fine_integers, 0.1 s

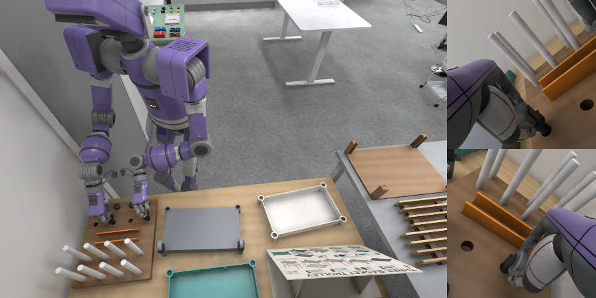R 447 -55 61, 0 0 -100, 87 48 0, 18, tips 16 24 124, 14 70 125, 6 44 65, -10 41 57. L 372 82 62, 27 28 -92, -81 -45 -37, 18, tips 16 -23 124, 15 -69 125, 6 -44 65, -10 -41 57. Base. Camera 600 564 989, -58 -25 -77, -39 92 0
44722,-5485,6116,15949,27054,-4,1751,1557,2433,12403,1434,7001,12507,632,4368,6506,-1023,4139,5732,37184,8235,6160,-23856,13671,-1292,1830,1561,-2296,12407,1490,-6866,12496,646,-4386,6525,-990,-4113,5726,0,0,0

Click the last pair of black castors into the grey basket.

43815,-7084,9416,16999,26407,-4,296,2025,6593,10512,2310,2747,10415,632,4468,6306,-1023,4239,5632,37628,9349,9460,-23325,14612,-1506,369,2027,-6525,10520,2320,-2667,10411,646,-4486,6325,-987,-4130,5684,0,-2,0
